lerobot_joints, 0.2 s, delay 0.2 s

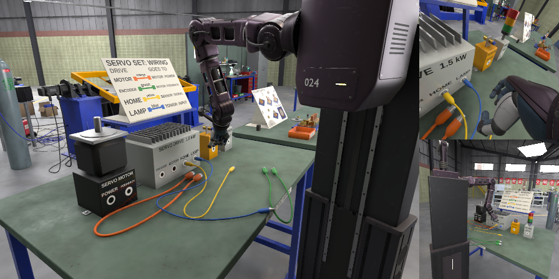R joints -20 103 -79 121 10 -46 -120, 30 -514 132, 33 -17 -93, -81 -55 -19, 17, tips 14 19 91, 14 60 91, 5 36 62, -8 34 55, -18 33 50. Torso joints 867. Base. Camera 613 288 471, -56 -78 -29, -81 58 -1
{"j1.pos": -19.7, "j2.pos": 103.1, "j3.pos": -78.7, "j4.pos": 120.6, "j5.pos": 9.5, "j6.pos": -46.2, "j7.pos": -120.0, "grip.pos": 21, "thumb_x.pos": 14.0, "thumb_y.pos": 18.7, "thumb_z.pos": 90.6, "index_x.pos": 13.9, "index_y.pos": 59.9, "index_z.pos": 91.4, "middle_x.pos": 5.4, "middle_y.pos": 36.4, "middle_z.pos": 62.0, "ring_x.pos": -8.4, "ring_y.pos": 34.3, "ring_z.pos": 55.2, "little_x.pos": -18.1, "little_y.pos": 33.1, "little_z.pos": 49.9, "t1.pos": 867.4, "forward.pos": 0.0, "left.pos": 0.0, "turn_left.pos": 0.0}

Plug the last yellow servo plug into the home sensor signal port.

{"j1.pos": -19.7, "j2.pos": 103.3, "j3.pos": -78.1, "j4.pos": 121.1, "j5.pos": 10.5, "j6.pos": -46.7, "j7.pos": -120.9, "grip.pos": 22, "thumb_x.pos": 13.9, "thumb_y.pos": 18.4, "thumb_z.pos": 90.0, "index_x.pos": 13.9, "index_y.pos": 60.3, "index_z.pos": 91.4, "middle_x.pos": 5.5, "middle_y.pos": 36.3, "middle_z.pos": 61.9, "ring_x.pos": -8.4, "ring_y.pos": 34.3, "ring_z.pos": 54.7, "little_x.pos": -17.5, "little_y.pos": 33.2, "little_z.pos": 49.4, "t1.pos": 867.4, "forward.pos": -28.7, "left.pos": -10.5, "turn_left.pos": 0.0}
